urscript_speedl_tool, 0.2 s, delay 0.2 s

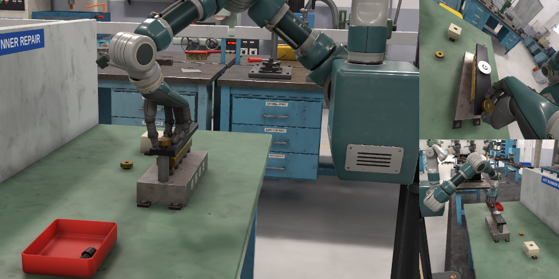R -95 306 1228, 0 100 -1, 60 1 80, 28, tips 12 24 124, 22 66 126, 3 66 126, -12 61 121, -28 62 110. Base. Camera 450, 1 24 97, 100 -2 0

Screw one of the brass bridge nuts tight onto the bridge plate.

speedl(in_tool([-0.007, -0.001, 0.001, -0.02, -0.05, -2.09]), a=5)
rq_move(149)
set_thumb([0.002, -0.008, 0.000])
set_index([0.000, 0.012, 0.000])
set_middle([0.003, 0.017, -0.002])
set_ring([0.000, 0.035, 0.000])
set_little([0.000, 0.040, 0.000])
set_base([0.000, 0.000, 0.00])
